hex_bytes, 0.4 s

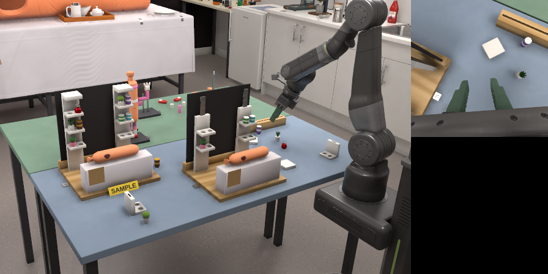R 303 685 1801, -37 90 23, 46 -4 89, 36. Base. Camera 1607, 1 40 92, 100 -3 0

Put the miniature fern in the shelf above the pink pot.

6D3BB8A9A9527A8587ABF800800800
